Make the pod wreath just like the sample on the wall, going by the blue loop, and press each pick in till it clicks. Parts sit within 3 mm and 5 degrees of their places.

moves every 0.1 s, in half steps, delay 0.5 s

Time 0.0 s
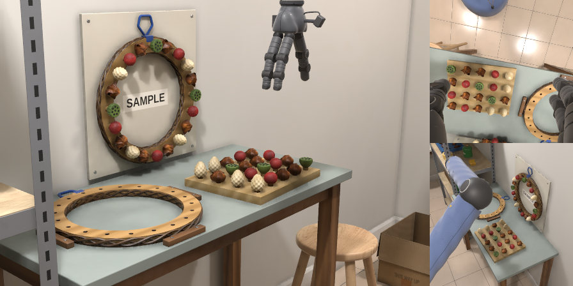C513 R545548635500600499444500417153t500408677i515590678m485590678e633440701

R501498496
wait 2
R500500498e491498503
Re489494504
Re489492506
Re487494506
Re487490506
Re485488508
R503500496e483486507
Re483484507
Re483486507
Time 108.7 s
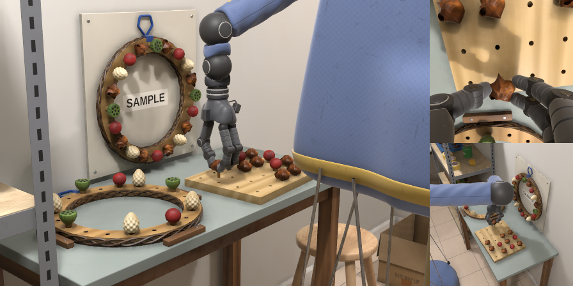C513 R501608655502600498567497426029t500474676i515525678m485525678e582472704

R461498364502498502500e390506456
R463498362502496502500e389508450
R463496364500496502500e390508442
R464498369500496502500e393508436
R466502381
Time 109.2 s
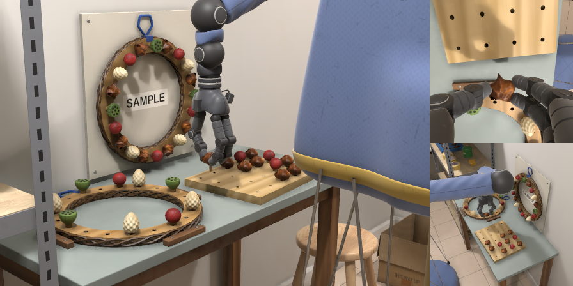C513 R494599634501600499568498427029t500474676i515525678m485525678e569466699

R472506398
R483520430500498500500
R490532460
R497524483500500502500
R499508494
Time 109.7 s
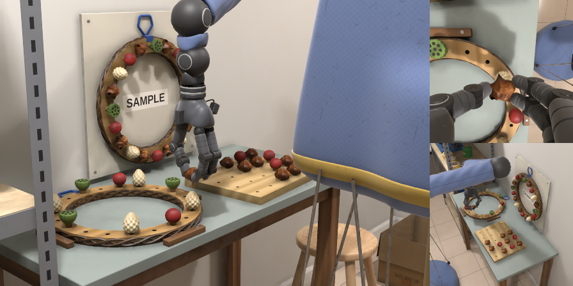C513 R485599599500600500570500429028t500474676i515525678m485525678e538467684

hold
hold
R503514505
R504528511
R505534509
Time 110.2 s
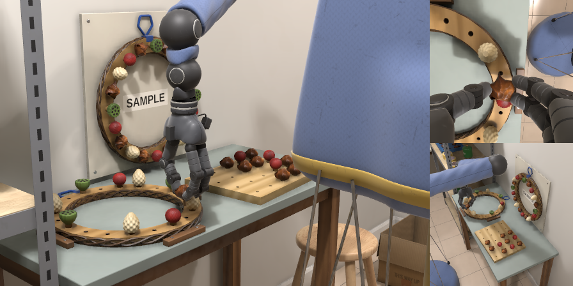C513 R481605586499600501571501429028t500474676i515525678m485525678e523473673

R502528502e500520502
R501522496
R501516496
hold
R500502498
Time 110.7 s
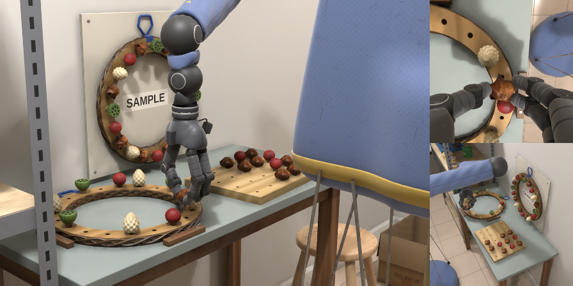C513 R481609588499600500571501429028t500474676i515525678m485525678e524475675

hold
hold
R500508498t500511497i500491498m500491498
R500516498t500504499i500497499m500497499
R500514498t500499500i500501500m500501500
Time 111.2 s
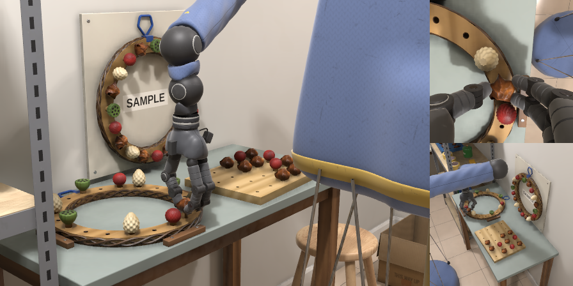C513 R482614588499600500571501429028t500474676i515525678m485525678e523479675

Rt500498500i500502500m500502500
Rt500497500i500503500m500503500
Rt500497500i500503500m500503500
R501496496
R500490498i500502500m500502500
R498472500t500499500
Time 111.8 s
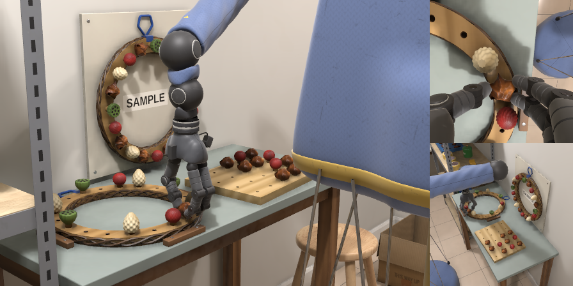C513 R481617588499600500571501429031t500473677i515526678m485526678e523482675

R496458501t500499500
R484460512
R472472524e513476508
R474488522
R486500512
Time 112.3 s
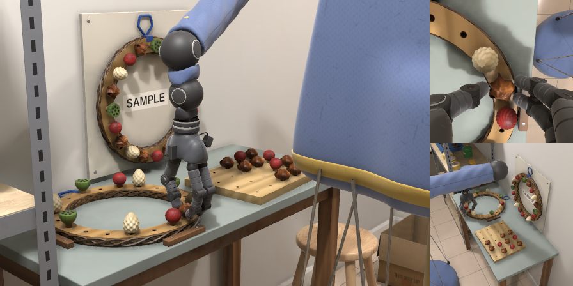C513 R482616588499600500571501429038t500469677i515530678m485530678e523481675

R493514503
R498520500
R501516496
hold
Ri500502502
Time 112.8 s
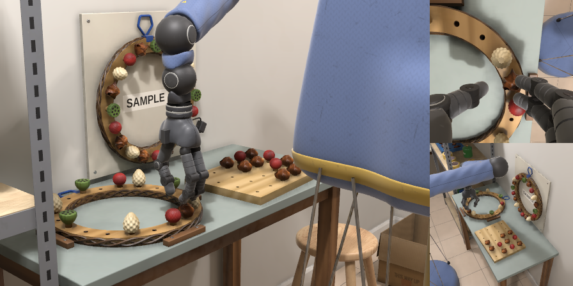C513 R477608592499600500571501429040t500468677i515530678m485530678e526475676

Ri500503502
R500504500t500498500i500505503m500504501
R505480505i500506503
R514454512t500498500i500506503m500504500
R537450534i500502500m500502500e553458535
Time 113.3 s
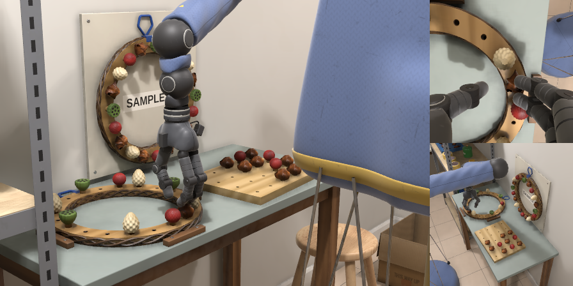C513 R476611593500600500571500429039t500468677i515529676m485530678e525477676

R560464554500500500500i500499499m500500499e575468550
R581482576m500499500e599484564
R590492585i500499499e616492571
R593500590498500498500e625498567
R595498590e634498562
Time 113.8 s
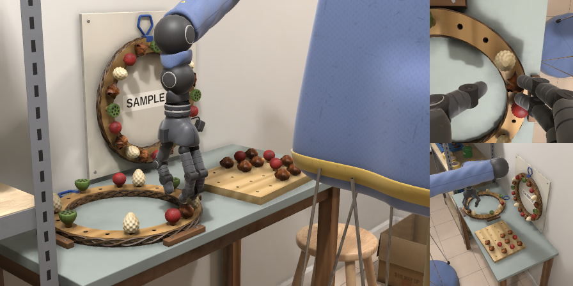C513 R477607594500600500571500429045t500467677i515534679m485533678e528474678

R595498590e641500557
R595498590500500498500e646502550
R595498590501500496500e653502545
R595498590499500496500e653504533
R593498588e656504525
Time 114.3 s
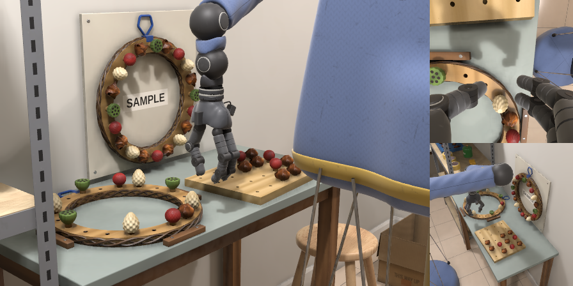C513 R498602614499600499571500429045t500466677i515533678m485533678e554468693

R587496587e652506514
R581500578e635510505
R568500566500500498500
R551504549
R537510534
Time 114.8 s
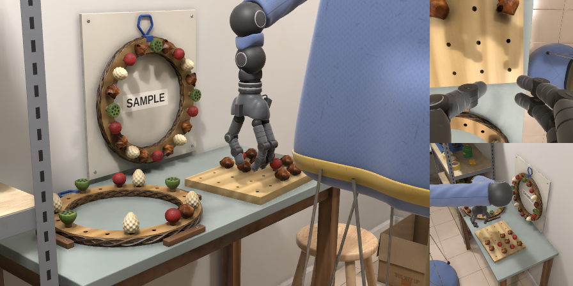C513 R523602639501600498571498430044t500466677i515533678m485533678e594468706

R520508515
R506502503
hold
hold
R502514498
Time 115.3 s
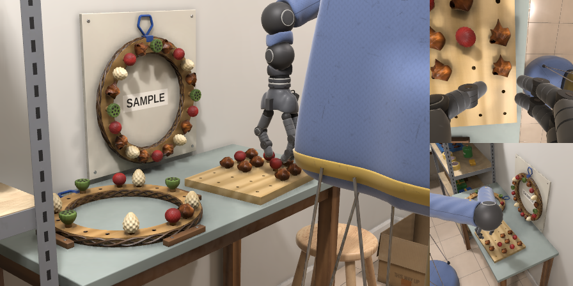C513 R543603659501600497571497430044t500466677i515533678m485533678e627470707

R502534498e500534502
R500550498e501558504
R500552498
R500540500
R501524496
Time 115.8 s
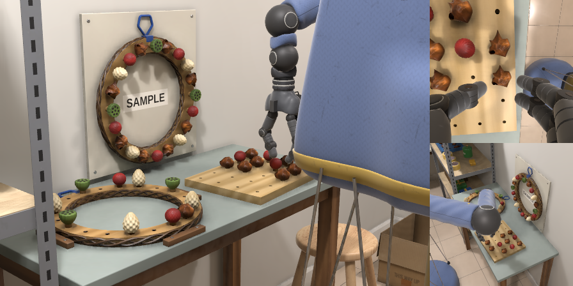C513 R546604661502600497571497429044t500466677i515533678m485533678e630472707

R499508496
hold
hold
hold
Rt500505500i500495500m500495500
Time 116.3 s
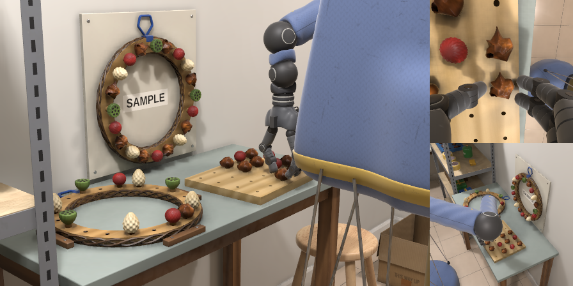C513 R546616661502600497571496430044t500466677i515533678m485533678e629481708

hold
R500498498t500505500m500495500
Rt500505500i500496500m500495500
Rt500505500i500496500m500495500
Rt500501500i500495500m500495500
Rt500502499i500499500m500498499
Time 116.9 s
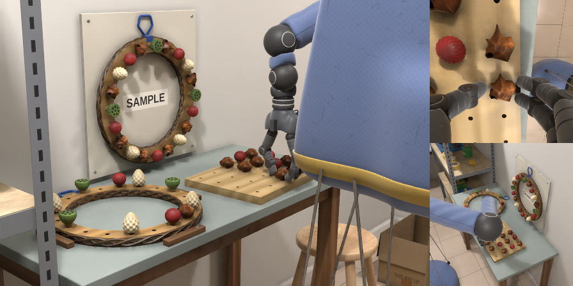C513 R546617661502600498571497429042t500467677i515532678m485532678e629482708

Rt500506498i500497499m500496498
Rt500509497i500496498m500494498
Ri500495498
hold
Rt500508498i500495499
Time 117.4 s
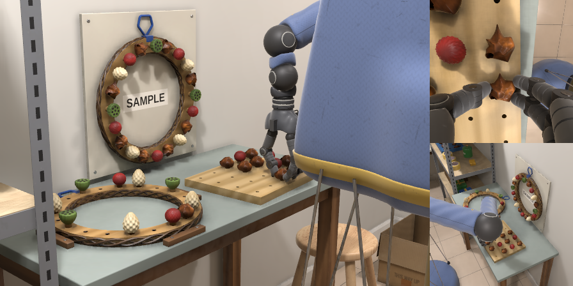C513 R546617661502600498571497429031t500473677i515526678m485526679e629482708

R500496498
hold
hold
R500490498t500512496i500491497m500490497
R500482498t500515495i500489497m500487496
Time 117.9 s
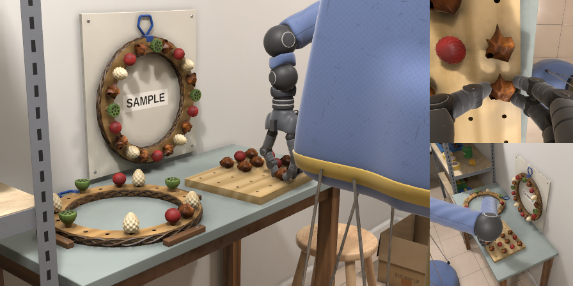C513 R546617661502600498571497429030t500474676i515526678m485526678e629482708

R499476496i500488497
R499472496t500515495
R498466498i500489497
R498460498
R496450489e501474496
R485442479e488464498
R463450456
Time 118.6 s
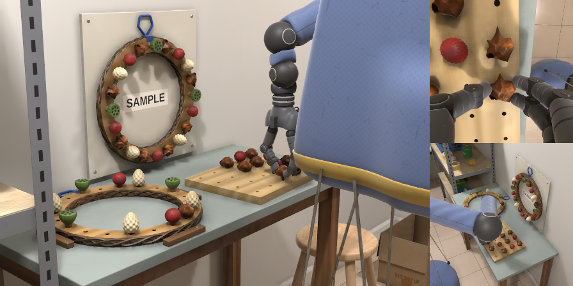C513 R546615661502600497571497429029t500474676i515525678m485525678e630481708

R440468430
R421484410e366488499
R413494401e349490492
R411496397e349498484
R413498397e354504477
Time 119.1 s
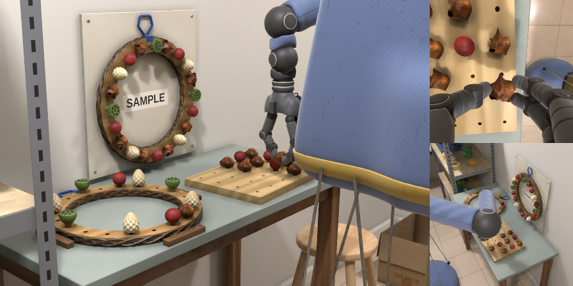C513 R544603660502600498571497429029t500474676i515525678m485525678e630474707

R415498397e359506469
R413496397500500502500e362506462
R413498397e364508452
R413498397e371508447
R411498399e378512442
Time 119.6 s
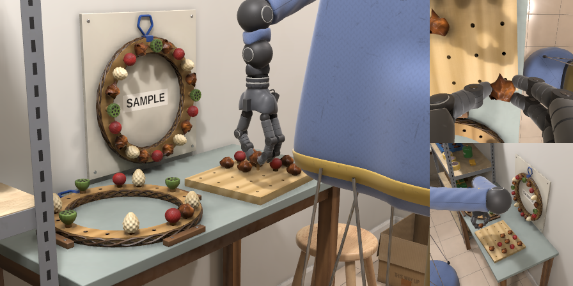C513 R524599638502600498571497429029t500474676i515525678m485525678e594470706

R413496397e385510437
R413498399e389512432
R413498397e393512424
R413498399e403510426
R417500402499500504500e413512425
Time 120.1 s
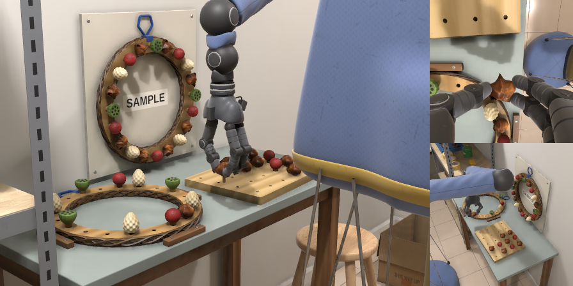C513 R501600611502600498571497429029t500474676i515525678m485525678e555471694

R425500413e425512427
R439506425
R458520449
R478532472
R492524489
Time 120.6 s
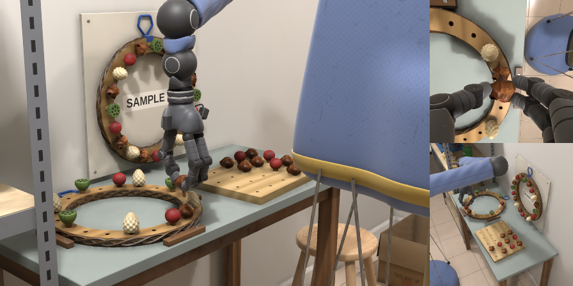C513 R478600584503600498571497429029t500474676i515525678m485525678e523473674

hold
R500498498
hold
R502502498
R506514503
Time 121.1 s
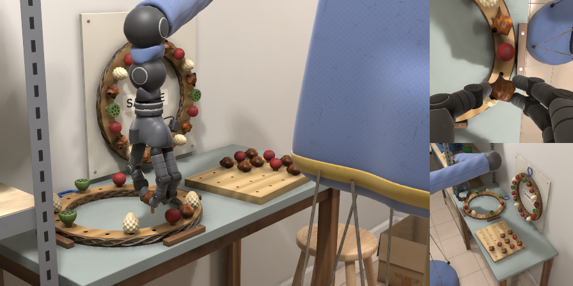C513 R464604568502600498571497429029t500474676i515525678m485525678e508478659

R507528507
R505532505
R504530501
R500522498
R501516496
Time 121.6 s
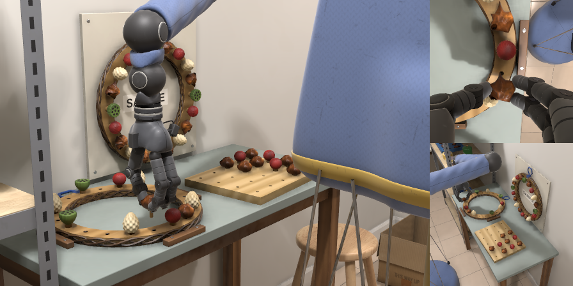C513 R463605568501600498571498429029t500474676i515525678m485525678e508479659

R501508496
hold
hold
R500508498t500512496i500492497m500491497
R500516498t500504499i500497499m500497499
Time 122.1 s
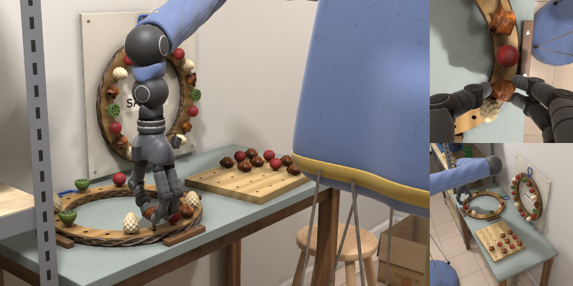C513 R465613569501600498571498429029t500474676i515525678m485525678e508484660

R500514498t500499500i500501500m500501500
Rt500498500i500502500m500502500
R500500498t500497500i500503500m500503500
Rt500497500i500504500m500503500
R501496496i500503500e498494502
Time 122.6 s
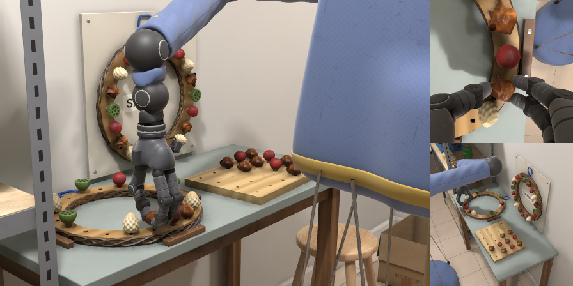C513 R465615569501600498571498429029t500474676i515526678m485525678e508486660

R500490498t500498500i500501500m500502500
R498474500
R496460501t500499500
R484460514
R472472522
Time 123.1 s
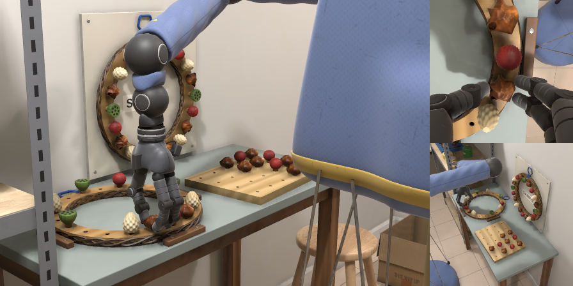C513 R465617569501600498571498429037t500470677i515530678m485529678e508488660

R474488520
R484500512
R493514505
R498520500
R501516496
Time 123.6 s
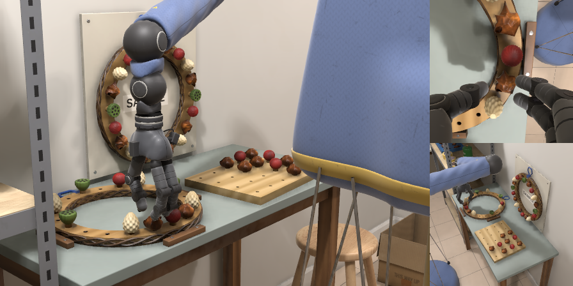C513 R462610571501600498571498429040t500468677i515530678m485531678e509482660

R500512498
Ri500501502
Ri500502503
R500508498t500498500i500505503m500504501
R504486503
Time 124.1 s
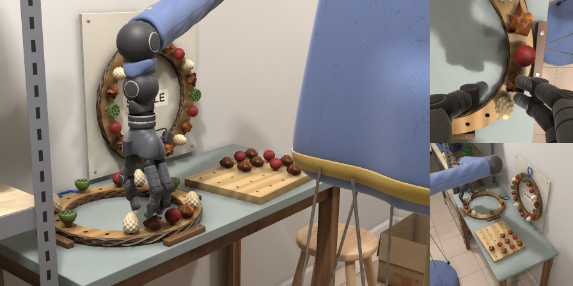C513 R459611574501600497571497429039t500468677i515530676m485530678e510482661

R509458508502502502500t500498500i500507504m500505501e514466512
R527448531502510502500i500502501m500503500
R548458556502522500500i500499499m500500499
R566478581500536500500
R576492597500546500500m500499500e599502589
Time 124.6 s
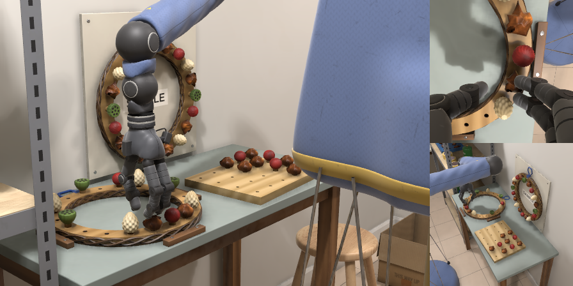C513 R459611574502600497571497429040t500467677i515530677m485530678e510483661

R581498604500552500500e611502589
R581498602500556498500e618504586
R581498600500560498500e625508581
R581496602500564498500e630506573
R581500602500566498500e633506566
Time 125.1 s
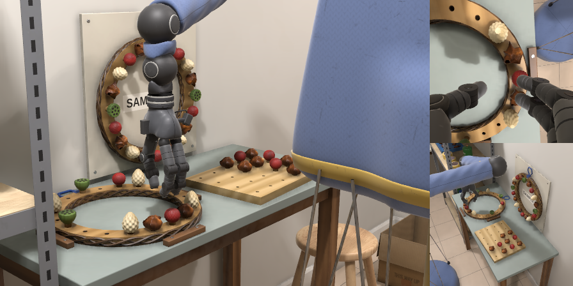C513 R470602588500600498556498417044t500466677i515533678m485533678e521476672

R579498602500566498500e636504558
R579498602500566498500e642508551
R581498602500568498500e649512544
R581498602500566498500e647506534
R581498602500566498500e648504526
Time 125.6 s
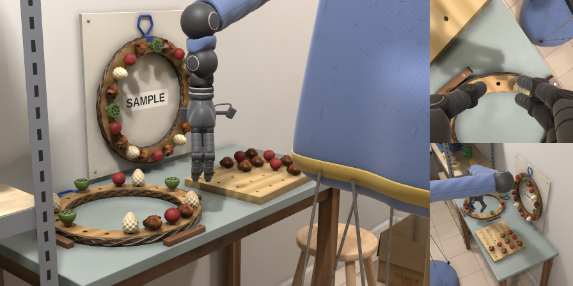C513 R492602616499600497504497400044t500466677i515533678m485533678e553477694

R581496602502564500500e645508515
R581498602502562500500e645510507
R579498602500556500500e644508501
R577498601500552498500
R571496590500544498500
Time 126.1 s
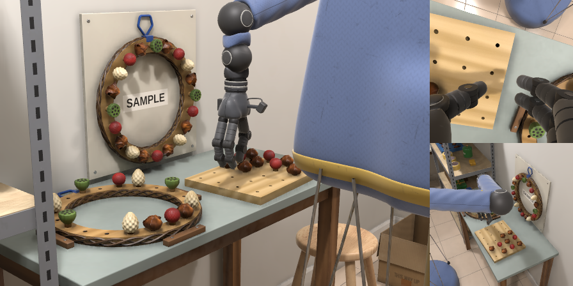C513 R513602644498600497446497416044t500466677i515533678m485533678e591479706

R561500577502534498500
R545504558502522500500
R534510542502514500500e550506490
R521508524
hold
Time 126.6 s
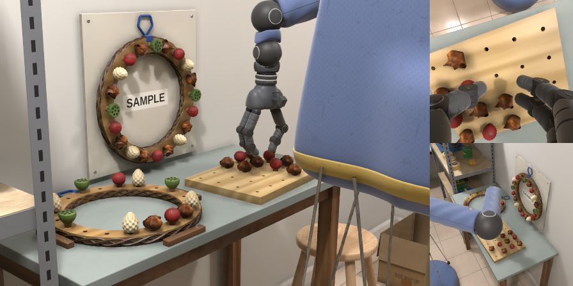C513 R534602672497600498411497455044t500466677i515533678m485533678e629480708

hold
hold
R500498498
R500498498
R501504496t500501500i500499500m500499500
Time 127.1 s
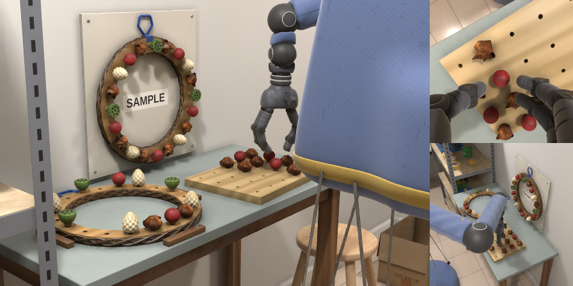C513 R544604684497600499405496469044t500466677i515533678m485533678e646482705

R501520492t500506499i500495499m500496499
R503534492t500501500i500499500m500499500
R503544494t500506498i500495499m500495499
R501542496500502500500t500501500i500499500m500499500
R500532498t500503500i500498500m500498500
R500518498t500499501i500500501
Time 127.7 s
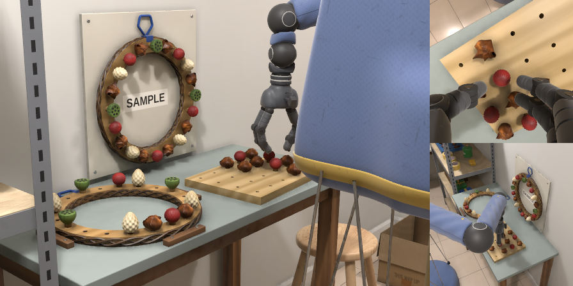C513 R544605684497600499405497469044t500466677i515532678m485533678e646482705

hold
hold
hold
Rt500505500i500494499m500496500
hold
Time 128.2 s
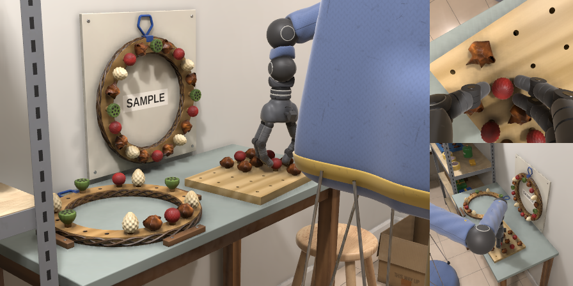C513 R544615683497600499405497469035t500471676i515528678m485529678e643487706

Rt500505500i500494500m500496501
Rt500501500i500495500m500496500
Rt500503499i500499499m500499499
Rt500506498i500497499m500497499
Rt500509497i500496498m500496498
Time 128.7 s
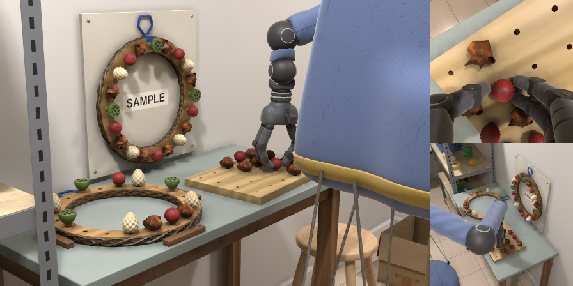C513 R544616683497600499405497469031t500473677i515526678m485526678e644488706

Ri500495498
Ri500494498m500494498
hold
hold
R501490496t500509497i500493498m500493498
R501480496t500514495i500489497m500489497
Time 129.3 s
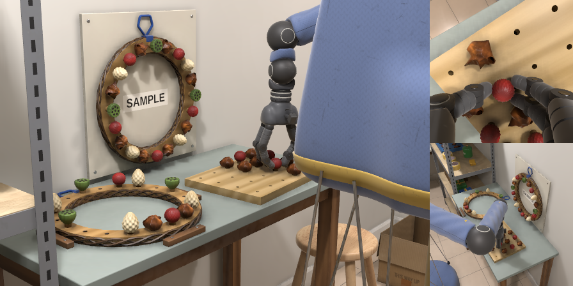C513 R544616683497600499405497469027t500476676i515524678m485525678e644488706

R498474498t500515495i500488497m500488497e504486499
R498472498
R498466498i500488496
R501462496m500488496
R493450491500498500500
R481440481
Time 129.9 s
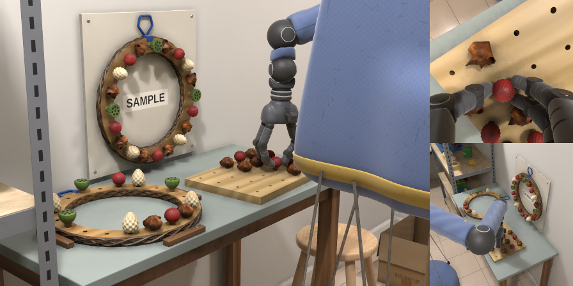C513 R544615683497600499405497469025t500476676i515523678m485525677e644487706

R454450458500496498500e446474508
R425468435500494498500e408476516
R406484418500492500500e378486513
R397492409500490500500e365488509
R398500405500490500500e358498502
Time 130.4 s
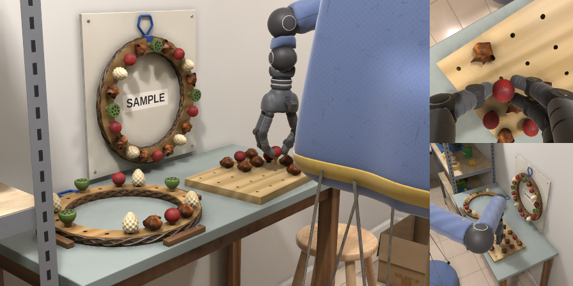C513 R544605683497600499405496469025t500477676i515523678m485524678e645483706

R397496407500490502500e361500494
R397496407500488502500e364502488
R397496407500488502500e363502480
R397498407500490502500e367502473
R399498409500490502500e374506468
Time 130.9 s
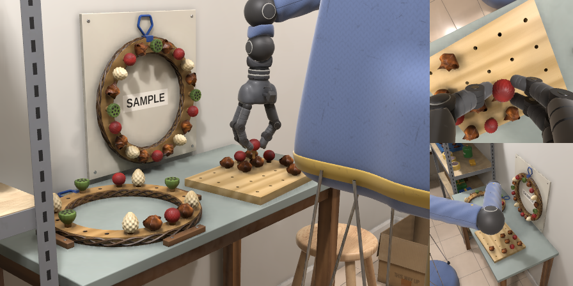C513 R524598666497600499407497463025t500477676i515523678m485524678e619477708

R410500419500492502500e390510466
R424504431500494502500e408512467
R449520453e437522476
R472532473500498502500e467528489
R490524488
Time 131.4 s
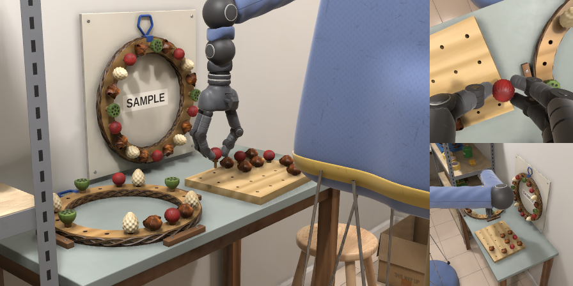C513 R497598642497600499411497455025t500477676i515523678m485524678e580476704

hold
hold
hold
R503514494
R503528492
